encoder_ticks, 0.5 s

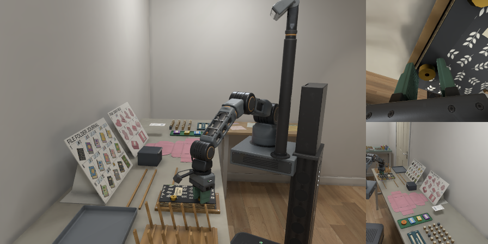R joints -83 66 54 0 60 19, 131 603 52, 0 -1 -100, 90 -44 0, 33. Torso joints 576. Base. Camera -324 1509 581, 50 -84 -22, -86 -51 1
1100,2804,2666,2046,2725,2268,33,576,0,0,2048

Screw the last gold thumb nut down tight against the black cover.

1100,2804,2666,2046,2726,1552,33,576,0,0,2048
